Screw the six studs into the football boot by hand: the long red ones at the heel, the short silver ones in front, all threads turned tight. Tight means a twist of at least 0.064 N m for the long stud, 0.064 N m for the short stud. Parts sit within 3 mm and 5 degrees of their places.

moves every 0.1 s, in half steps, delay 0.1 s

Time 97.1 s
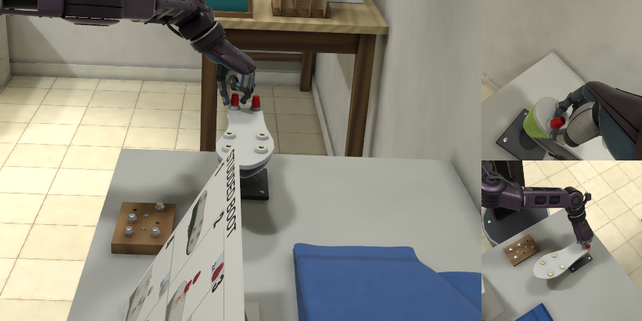C525 R501634594500600500600500501009t507524605i519554605m505537560r492533554l482533548e448573535

Rt505511499i497489498
Rt511514498i493486496
Rt513509499
Rt513509498i496491496
Ri497491496
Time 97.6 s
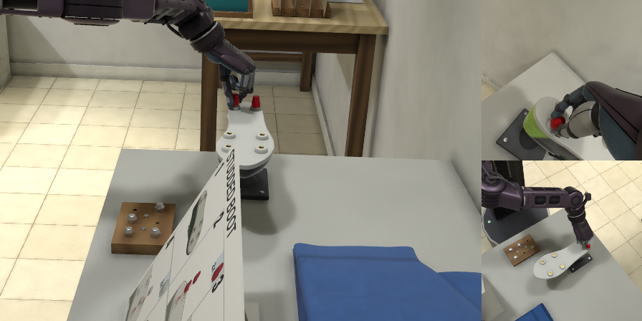C525 R501634594500600500600500501000t504531605i521547605m505537560r492533554l482533548e448573535

Rt511511496i497490495
Rt510513496
R497500503t510514495i496488495
Rt510515495
Rt510515494
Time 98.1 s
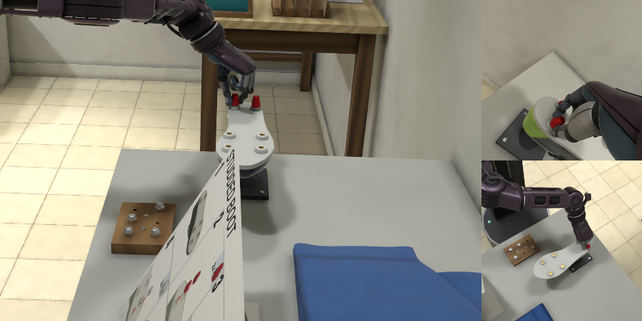C525 R501634594500600500600500501002t508528605i518549605m505537560r492533554l482533548e448573535

Rt508516494
Rt502500499i499501500
Rt501498500i499503500
Rt501496500i499505500
Rt499497500i501504500
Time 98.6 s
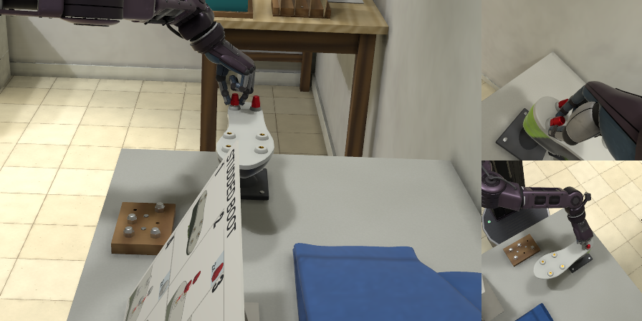C525 R501634594500600500600500501006t513526605i513552606m505537560r492533554l482533548e448573535

Rt494499500i505502500
Rt490502500i510498500
Rt489505500i511495500
Rt493507499i506494499
Rt501510499i499491498
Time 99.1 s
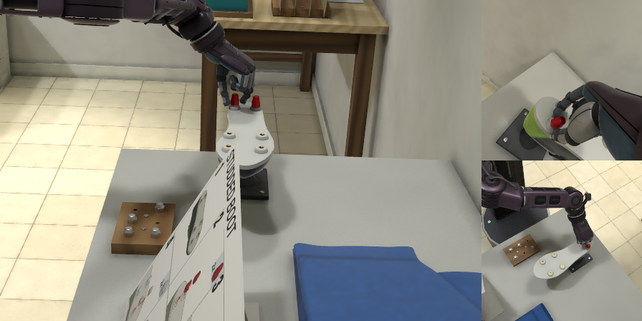C525 R501634594500600500600500501007t505525605i522553606m505537560r492533554l482533548e448573535

Rt509513498i495487496
Rt512514497i494486495
Rt512509499i495491497
Rt512509498i495491496
Rt512510497
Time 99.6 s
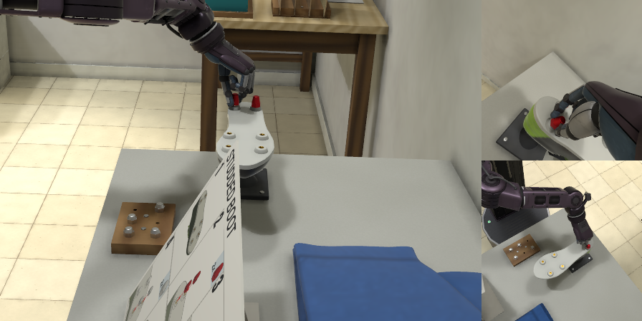C525 R501634594500600500600500501000t504531605i521546605m505537560r492533554l482533548e448573535

Ri497489495
Rt511513495i497489495
Rt510514495i497488495
Rt509515494
Rt508516494
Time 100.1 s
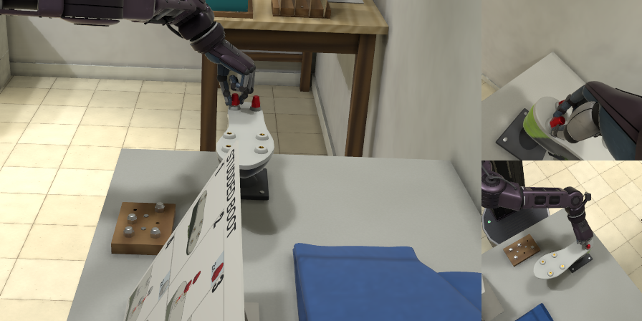C525 R501634594500600500600500501003t510528605i517549605m505537560r492533554l482533548e448573535

hold
Rt502499500i497502500
Rt502496500i497505500
Rt501496500i498505500
Rt497497500i503503500
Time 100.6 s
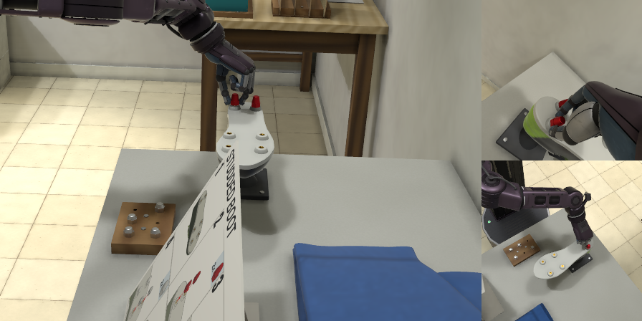C525 R501634594500600500600500501006t513526605i513552606m505537560r492533554l482533548e448573535

Rt491501500i508500500
R498500501t489504500i511496500
Rt491506499i509494499
Rt498508500i502492499
Rt506512499i496489497
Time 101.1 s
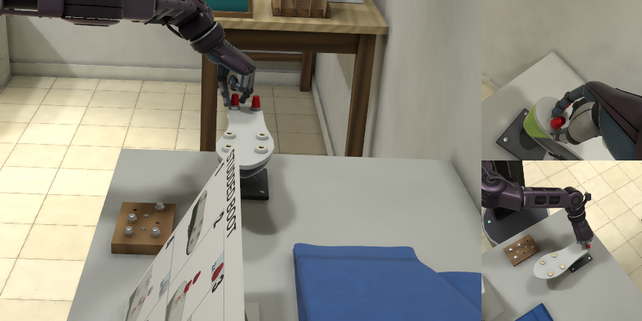C525 R501634594500600500600500501005t503526605i524551606m505537560r492533554l482533548e448573535

Rt511514498i493486496
Rt513510498i495490496
hold
Rt512510497
Ri496489495
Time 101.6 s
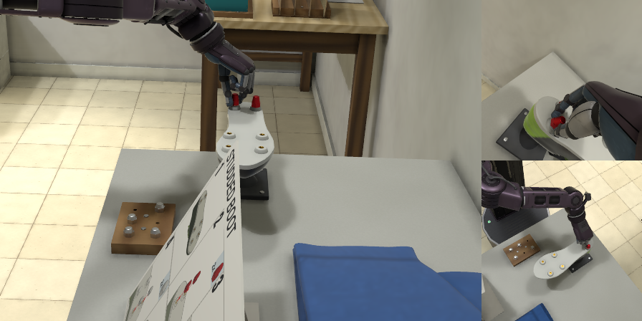C525 R501634594500600500600500501000t506530605i521547605m505537560r492533554l482533548e448573535

Rt510513496
Rt510514495
Rt509515494i497487494
hold
hold
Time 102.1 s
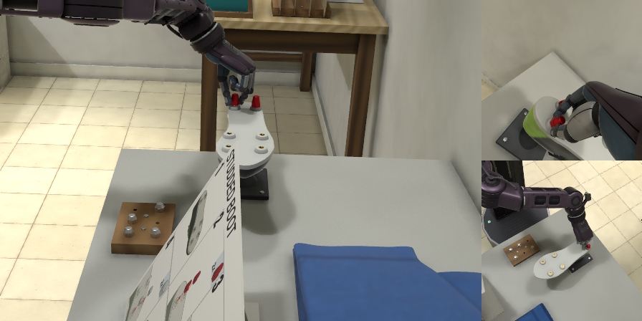C525 R501634594500600500600500501003t510528605i517549606m505537560r492533554l482533548e448573535

Rt502500499i499501500
Rt501497499i500504500
Rt500496500i499505500
Rt498497500i502503500
Rt493499500i506501500
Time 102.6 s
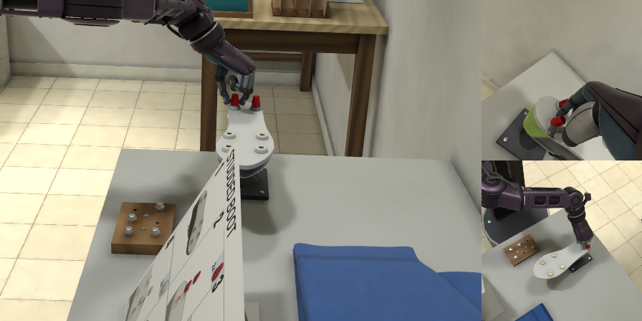C525 R501634594500600500600500501008t514525604i513553605m505537560r492533554l482533548e448573535

Rt489503500i510497500
Rt488505500i510495500
Rt494507500i505494500
Rt503510499i499490498
Rt510514498i494486496
